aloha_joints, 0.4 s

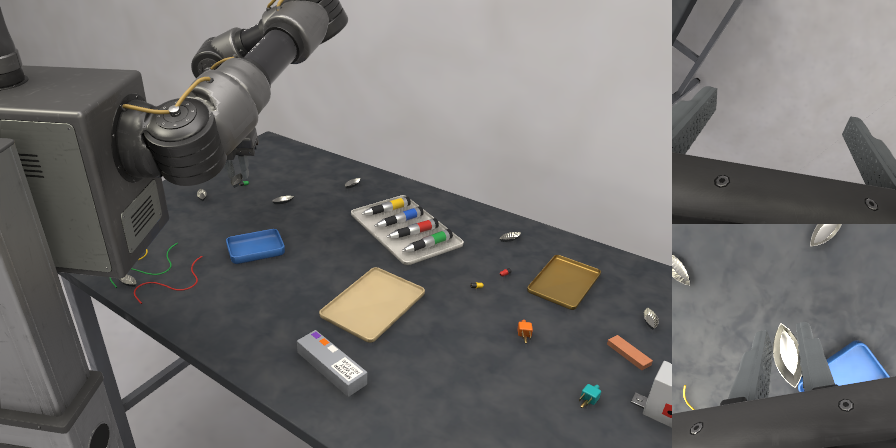R joints 110 23 -119 122 -63 -11 4, 491 -169 135, 26 1 -97, 3 -100 -1, 23. L joints -39 133 30 111 -62 24 142, 469 426 241, 0 0 -100, 0 100 0, 110. Torso joints 787. Base. Camera -710 -643 796, 83 17 -54, 19 -98 -2
[-0.676, 2.327, 0.529, 1.935, -1.082, 0.423, 2.486, 1.00, 1.914, 0.394, -2.083, 2.138, -1.105, -0.190, 0.077, 0.21, 0.787, 0.000, 0.000, 0.000]

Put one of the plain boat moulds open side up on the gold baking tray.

[-0.675, 2.326, 0.528, 1.935, -1.083, 0.423, 2.485, 1.00, 1.928, 0.678, -2.160, 2.238, -1.116, -0.258, -0.033, 0.19, 0.786, 0.000, 0.000, 0.000]
